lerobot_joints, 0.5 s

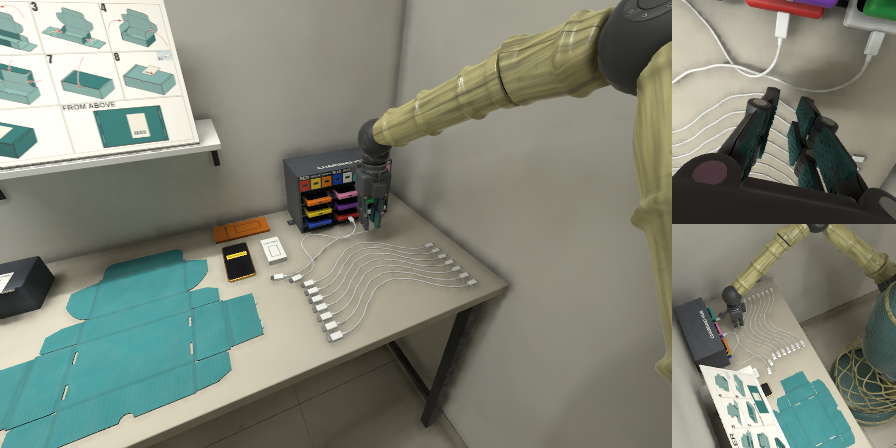R joints 131 11 33 85 -37 -59 18, 835 -68 78, 0 0 -100, 31 -95 0, 22. Torso joints 485. Base. Camera 138 2 532, 83 3 -56, 3 -100 0
{"j1.pos": 131.1, "j2.pos": 11.4, "j3.pos": 32.8, "j4.pos": 85.2, "j5.pos": -36.9, "j6.pos": -59.4, "j7.pos": 18.1, "grip.pos": 19, "t1.pos": 484.8, "forward.pos": 0.0, "left.pos": 0.0, "turn_left.pos": 0.0}

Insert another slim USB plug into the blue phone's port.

{"j1.pos": 137.1, "j2.pos": 11.2, "j3.pos": 21.6, "j4.pos": 90.1, "j5.pos": -28.0, "j6.pos": -54.6, "j7.pos": 50.4, "grip.pos": 28, "t1.pos": 484.3, "forward.pos": 0.0, "left.pos": 0.0, "turn_left.pos": 0.0}
